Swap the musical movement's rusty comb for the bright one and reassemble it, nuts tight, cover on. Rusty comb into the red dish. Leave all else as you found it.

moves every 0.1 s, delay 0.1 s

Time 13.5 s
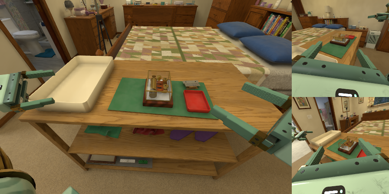C544 R547545298445508583583494556110e607593213 L425559327592507539536526410110e383587242 E528543

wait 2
R499503502498500499500
R499508505494501498500e509489505
R500514509490502497500e515480507
R503519512486504496500e519473508 L500499499
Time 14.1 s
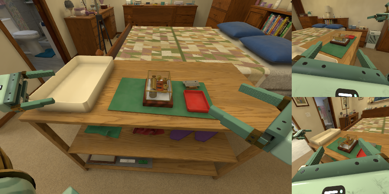C544 R547547300446513583583495555110e609591214 L425559327592507539536526410110e383587242 E528543

R509525515484507495500e522466508
R519529516482511494500e524460506
R533531517480516494500e524455503
R547529515481522494500e522450499
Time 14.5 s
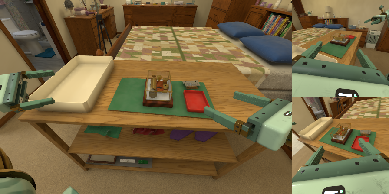C544 R553558307458537583589501545110e617578216 L425559327592507539536526410110e383587241 E528543

R561525512483527494500e521449493
R572519507486531495500e517452489
R582513502489534496500e513454485
R583506495493535497500e510459482
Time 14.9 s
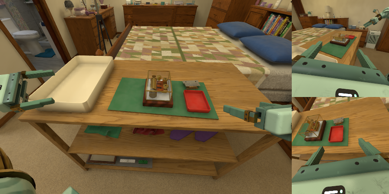C544 R580568311496558582600501505110e626557214 L425559327592507539536526410110e383587241 E528543

R582500489496534498500e507465480
R574496485499531499500e505472480
R562494483501526500500e502478483
R548494484501521500500e502485485
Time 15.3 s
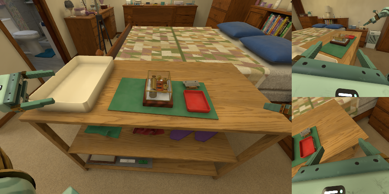C544 R613567307533561572591499459110e630543205 L425559327592507539536526410110e383587241 E528543

R532495488501515500500e501490491
R516498493501508500500e500495496
hold
R500499499
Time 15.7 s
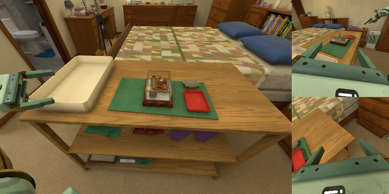C544 R625566302546559566582501443110e630538201 L425559327592507539536526410110e383587241 E528543

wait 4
R499499500
hold
hold
hold
B501500502
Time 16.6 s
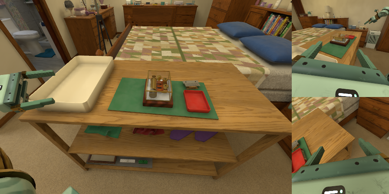C544 R624566302546559566582500443110e630538201 L425559327592507539536526410110e383587241 E528543

B504499508
B508498518
B514498529
B519497539
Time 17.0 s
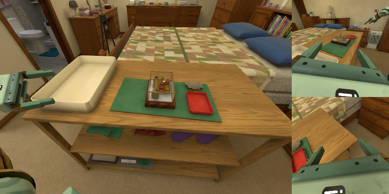C543 R624566302546559566582500443110e630538199 L425559327592507539536526410110e383587242 E528543

B522497547
B525496555
B528496559
B530496562
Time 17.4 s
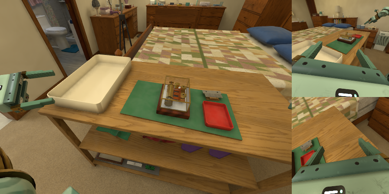C544 R624566302546559566582500443110e629538196 L425559327592507539536526410110e383587243 E528543

B530496562
B528496561
B527496558
B525496552
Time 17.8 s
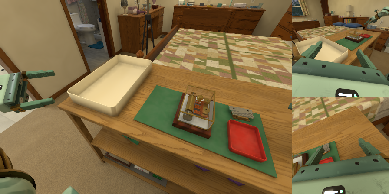C544 R624566302546560566582500443110e629538196 L425559327592507539536526410110e383587243 E528543

B521497545
B517498536
B512498526
B507498515
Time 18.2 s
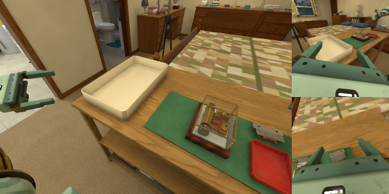C544 R624566302546560566582500443110e630538199 L425559327592507539536526410110e383587242 E528543

hold
hold
hold
hold
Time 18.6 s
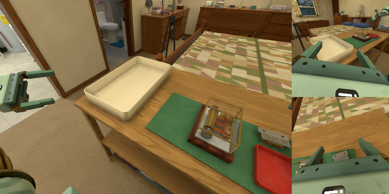C544 R624566302546559566582500443110e630538201 L425559327592507539536526410110e383587242 E528543

hold
E495500
E476501
E446502
E411503
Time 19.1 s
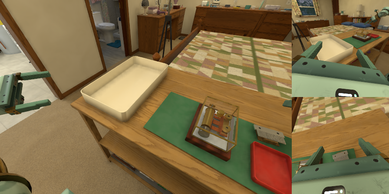C544 R621566308542559568585500447110e631538207 L420559323590507543540526412110e383587236 E525543

E381504
E362504
E357505
E367504
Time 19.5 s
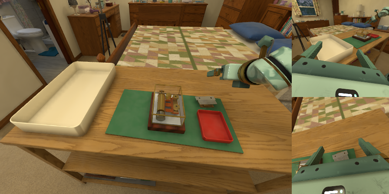C545 R569566356505559580600500493110e626538271 L385559275559507580577526441110e393587180 E497544

E389504
E423503
hold
hold
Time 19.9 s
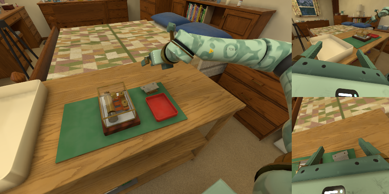C545 R507565373470559574593500537110e595537322 L377559220518507598595526480110e426586138 E471545

hold
hold
hold
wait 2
L502500510499501500460
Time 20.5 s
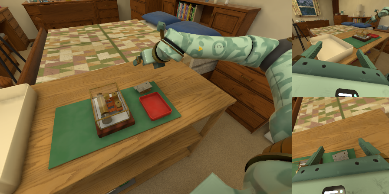C546 R502565373467559573591500541110e592537326 L377559215515507599595526484110e429586136 E469545

L504501521498501500460
L507501536496502500460
L509502547495503499479
L510502553494504500500
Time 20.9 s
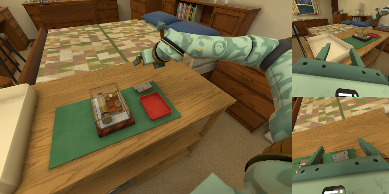C546 R502565373467559573591500541110e592537326 L379559224517510598595525481062e425586137 E469545

L510503555494504500500
L510503555494503500500
L510502555495503499500
L510502555495503499500
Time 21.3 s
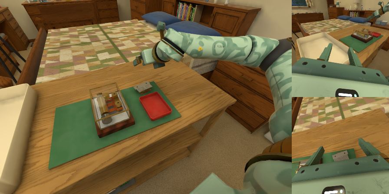C546 R502565373467559573591500541110e592537326 L383560247522518596594523474050e410582143 E469545

L511502555494504500500
L512502554494504500500
L514502552494503500500
L513503542495502500500e468461529
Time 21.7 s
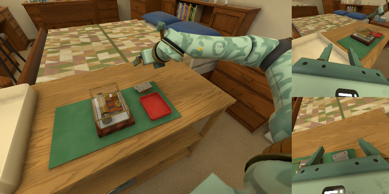C546 R502565373467559573591500541110e592537326 L388561271529526592592520466050e391570154 E469545

L512502534495502500500e478480529
L511502530496501500500
L517502534495502499500
L526503540494504499500
